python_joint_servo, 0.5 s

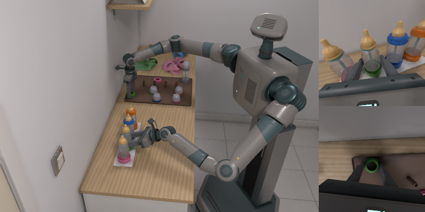R joints 71 69 -82 74 -94 79 -137, 580 -637 24, 0 0 -100, -61 -79 0, 56. L joints 44 10 -58 89 14 -44 31, 753 -133 58, 72 -56 -42, -62 -79 -1, 65. Torso joints 742. Base. Camera 1009 1047 1111, -29 -77 -57, -94 35 1
right.servo_j([1.242, 1.209, -1.428, 1.292, -1.640, 1.376, -2.398])
right.gripper.move(0.056)
left.servo_j([0.764, 0.179, -1.020, 1.562, 0.239, -0.776, 0.535])
left.gripper.move(0.065)
torso.move(0.742)
base.move(0.000, 0.000, 0.000)

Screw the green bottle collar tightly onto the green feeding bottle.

right.servo_j([1.408, 1.182, -1.365, 1.427, -1.641, 1.614, -2.434])
right.gripper.move(0.053)
left.servo_j([0.763, 0.180, -1.018, 1.561, 0.246, -0.774, 0.537])
left.gripper.move(0.059)
